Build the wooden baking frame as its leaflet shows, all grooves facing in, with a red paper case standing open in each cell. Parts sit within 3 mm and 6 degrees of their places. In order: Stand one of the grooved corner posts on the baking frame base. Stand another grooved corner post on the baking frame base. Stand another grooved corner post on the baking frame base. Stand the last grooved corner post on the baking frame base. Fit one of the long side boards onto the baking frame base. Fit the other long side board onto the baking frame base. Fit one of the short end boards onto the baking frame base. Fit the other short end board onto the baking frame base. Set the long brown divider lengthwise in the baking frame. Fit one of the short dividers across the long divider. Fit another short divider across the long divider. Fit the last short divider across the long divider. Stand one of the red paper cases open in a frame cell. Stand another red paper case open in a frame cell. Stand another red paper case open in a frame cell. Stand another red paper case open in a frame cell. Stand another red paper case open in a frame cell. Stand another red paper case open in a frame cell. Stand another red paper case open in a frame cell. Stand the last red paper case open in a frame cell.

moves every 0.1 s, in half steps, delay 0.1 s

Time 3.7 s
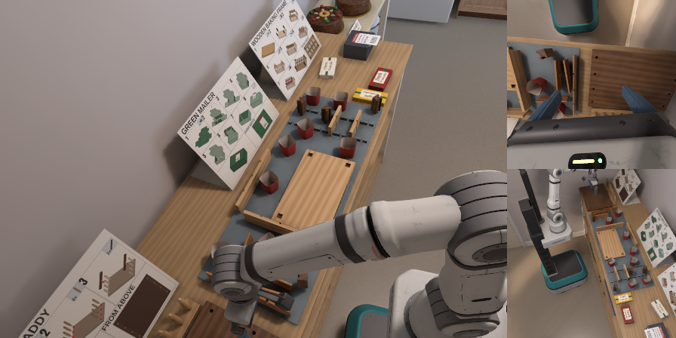C552 R469698304500600500469500405110e556605304

hold
B500500498
B500500493
B500500484
B500500473
R500500503 B500500464
B500499454
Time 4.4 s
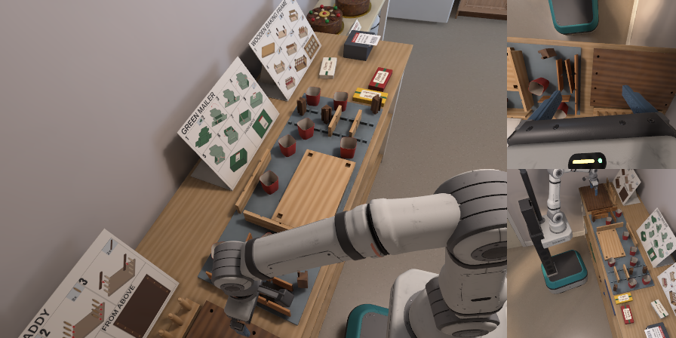C552 R469698307500600500467500406110e556605305

B500499444
B500499435
B499498427
R500500500 B499498417
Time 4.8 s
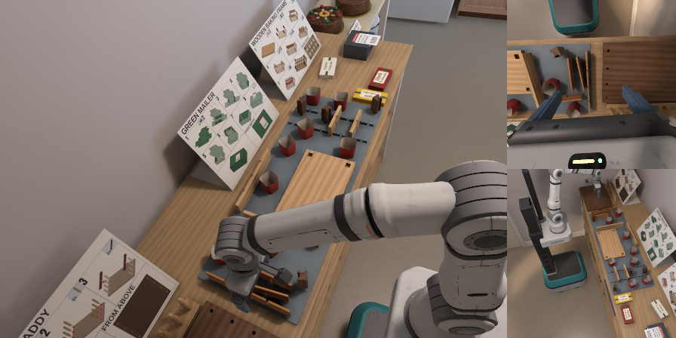C552 R470698320500600500457500409110e557605309

R502500501 B500497408
B500497401
B499497393
R500498500 B500495388
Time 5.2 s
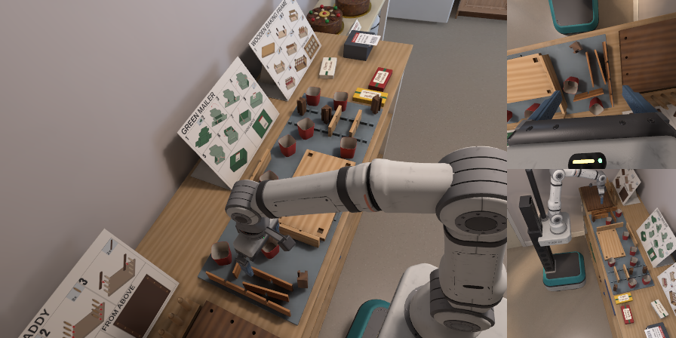C552 R475698341500600500442500418110e558605314

R500500503500502500500 B500493383
B500493379
B499493376
B502489378
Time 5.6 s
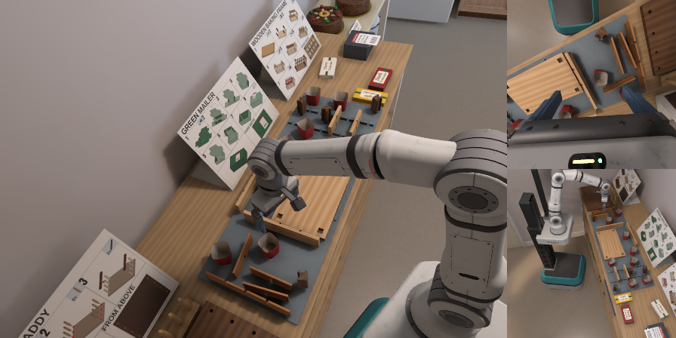C552 R487698366500600500424500434110e562605321

B502488380
B499491379
B501487382
R503500503 B503482394
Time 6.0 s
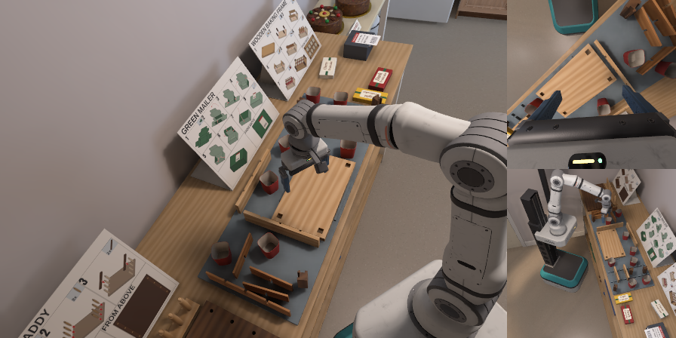C552 R508698391500600500409500458110e568605328

B500486398
B502484399
B504479413
B501482421
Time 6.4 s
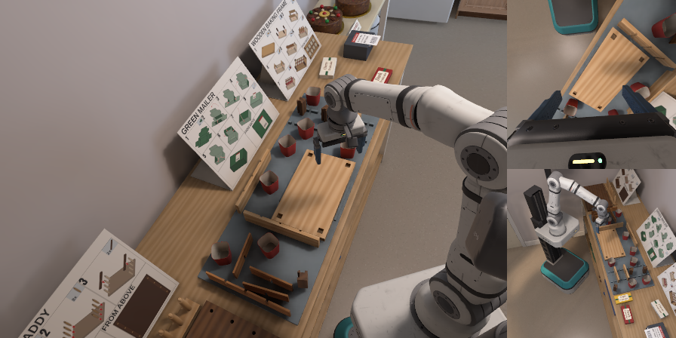C552 R534698409500600501401500483110e576605333

B499483421
R492496493 B499478431
B498478433
B496478430
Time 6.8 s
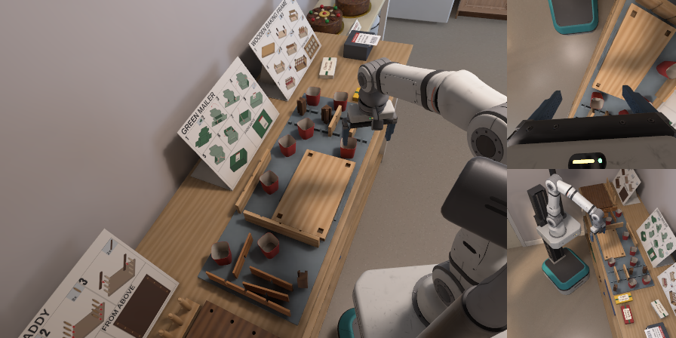C552 R554698420500600500400500500110e581605337

B499475440
R506502505 B499475454
R499502502500498500500 B497476461
B498474469
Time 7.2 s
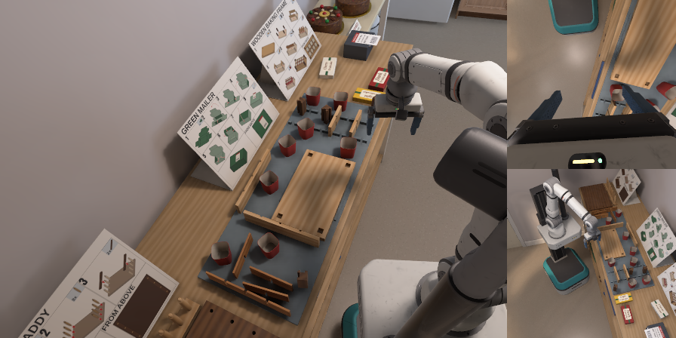C552 R572698425499600500401499515110e586605338

B498473480
R505502504
B501473493
B509473491
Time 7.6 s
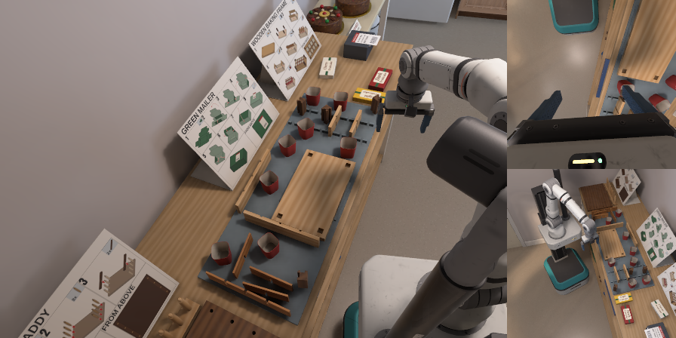C552 R577698426500600500402500519110e587605339

B517474500
B525476506
R493498499 B532476504
B538476502
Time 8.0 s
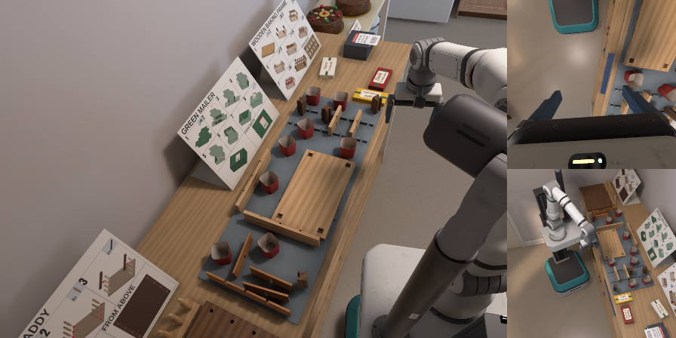C552 R586698434500600501403500524110e592605348

B542477500
B544478499
B543478498
B542478498
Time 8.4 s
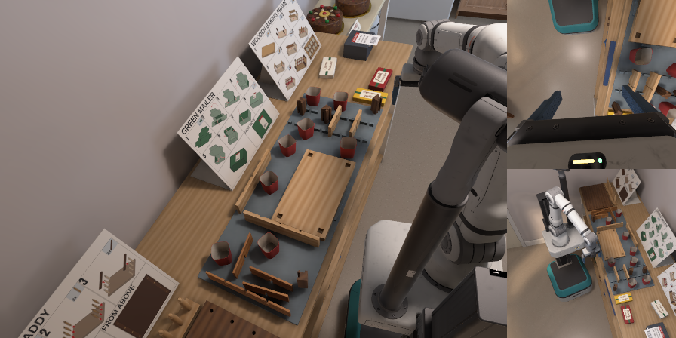C552 R596698454500600501404500528110e598605366

B539478499
R498500499 B534478500
B527478502
B520477505
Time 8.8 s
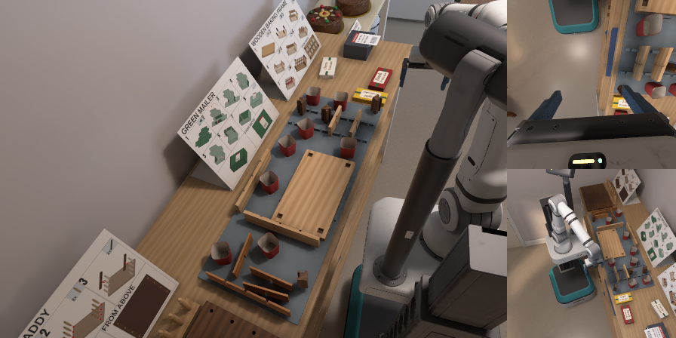C552 R607698471500600500405500532110e605605384

B511477509
hold
hold
hold
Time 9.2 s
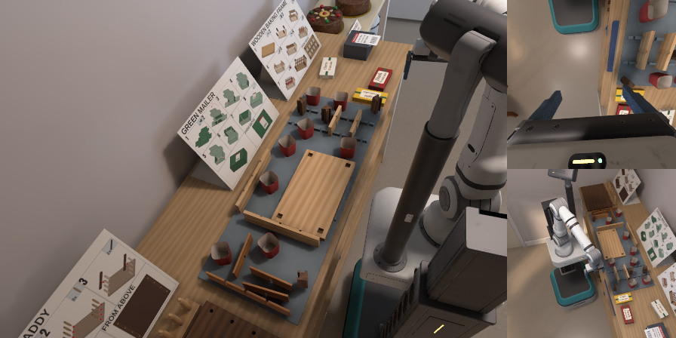C552 R610698478500600500406500533110e607605390

hold
hold
hold
hold
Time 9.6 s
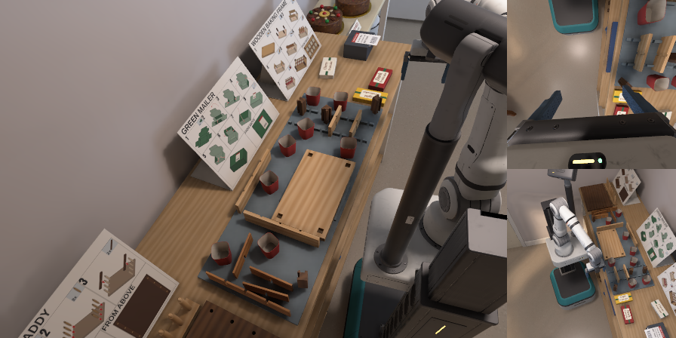C552 R609698478500600500405500532110e607605390

hold
R499504504500498500500 B500500500
R488516514500488500500
R477536530500476500500
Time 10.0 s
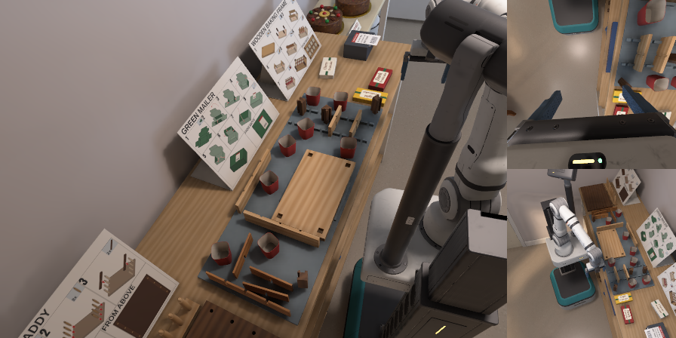C552 R608698478500600501405500531110e607605391

R461556543500460500500
R450572557500448500460
R447582568500442500460
R445582566500442500460
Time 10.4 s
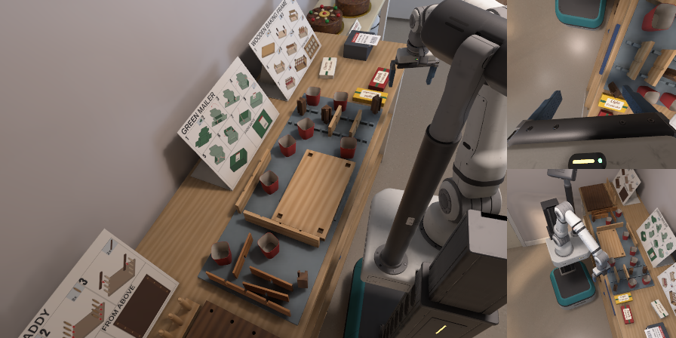C552 R600710487500600500400500504110e605609403

R445580564502442501460
R446576562502446501460
R458560551502458501460
R471540533502470501467
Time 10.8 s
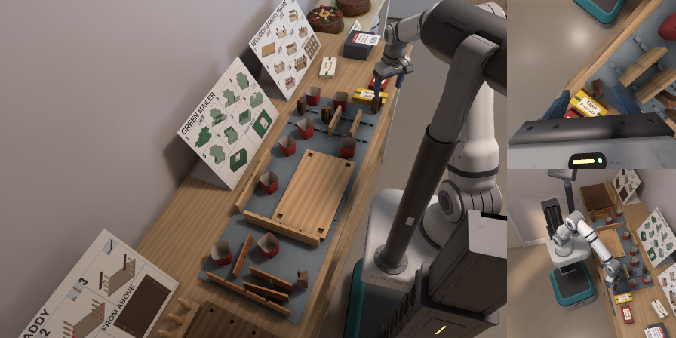C552 R588727500500600500408500462073e599619422

R487520515503484500500
R496506505
hold
hold
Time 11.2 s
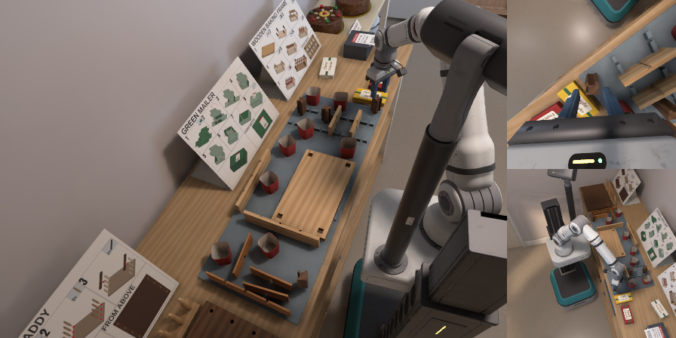C552 R584733505500600500414500449040e597623428

hold
hold
R500514500
R498530499499500502500
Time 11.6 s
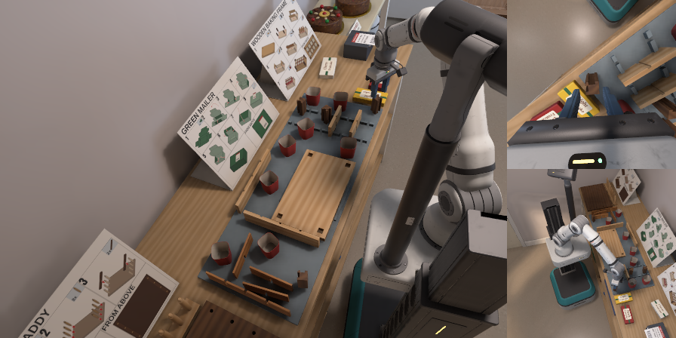C552 R584733505500600501414500449040e597623427

R498538499
R500538500
R501536498
R501530498
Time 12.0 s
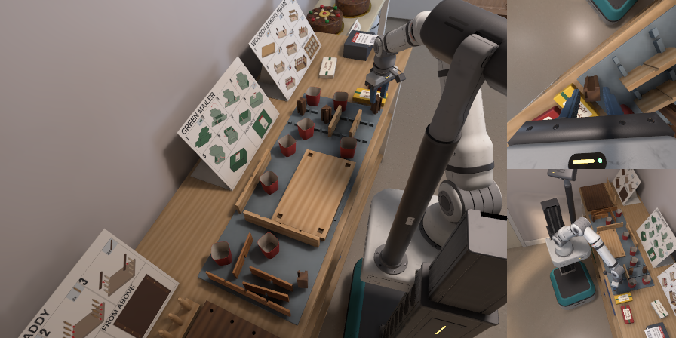C552 R584741505499600500414500449040e597626431

R500518500
hold
hold
R498498499500500500475
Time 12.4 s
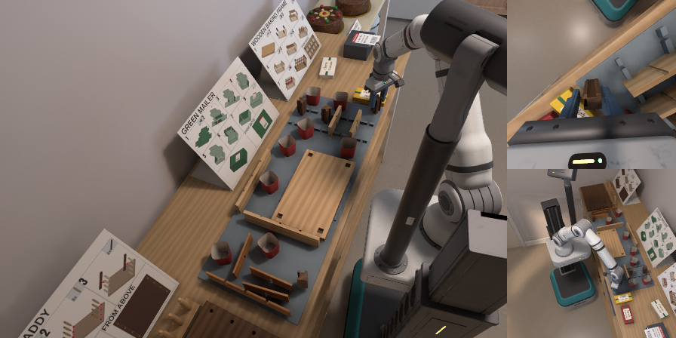C552 R584745505499600500414500449040e597628433

hold
hold
hold
hold
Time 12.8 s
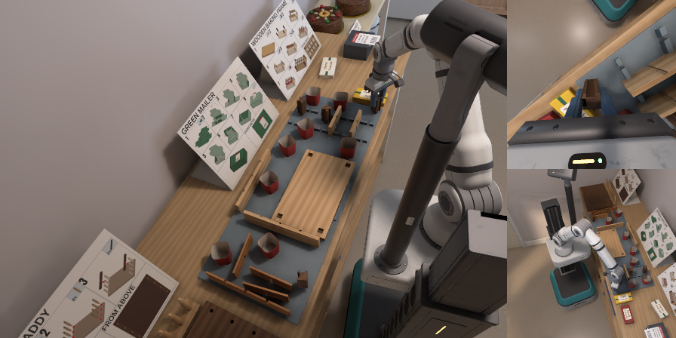C552 R584745505499600500414500449028e596628433

hold
hold
hold
R500476500
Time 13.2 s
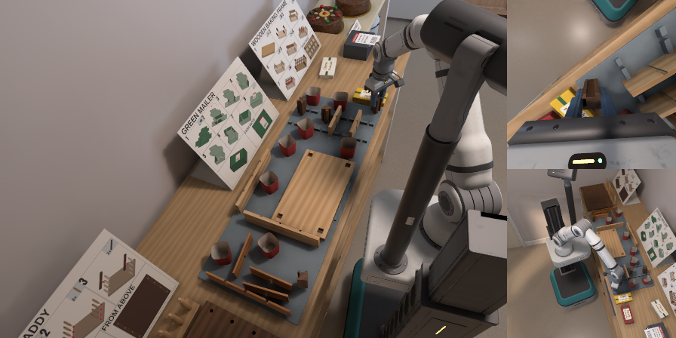C552 R584745505499600500414499449028e596628433

R500448500
R501426498
R500418497
R489430491500506500500
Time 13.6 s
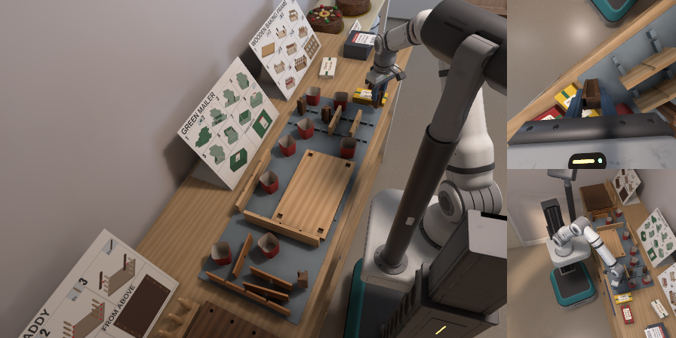C552 R584735505499600500414500449028e597624428

R472450481500512500500
R442470460498524499500
R415484442500534500500
R401494431500540500500
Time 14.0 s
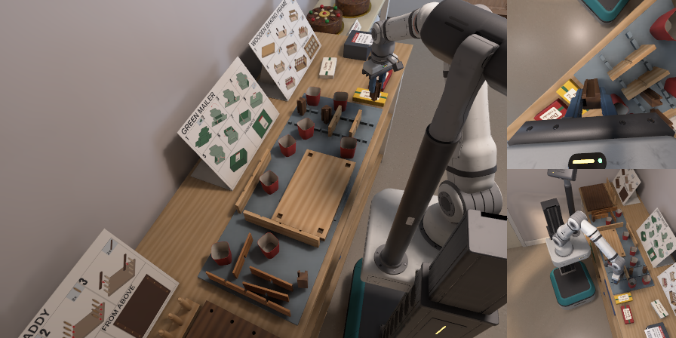C552 R578724500500600500409500458028e595619421

R397498427500542500500
R397502427499542502500
R396502428499542502500
R396500428499544502500
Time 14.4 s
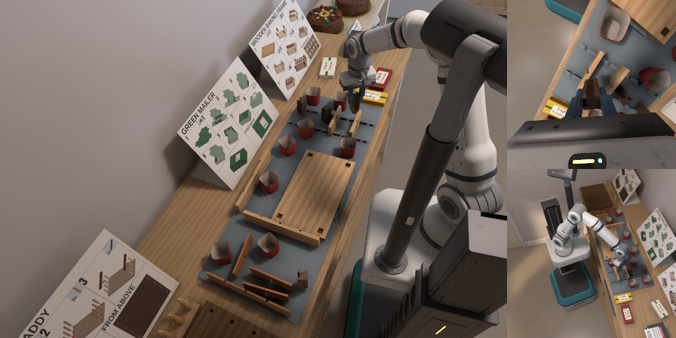C552 R556723485500600500401500488028e588615412

R395502425499544502500
R395502425499544502500
R396504428499542502500
R403508435499540502500
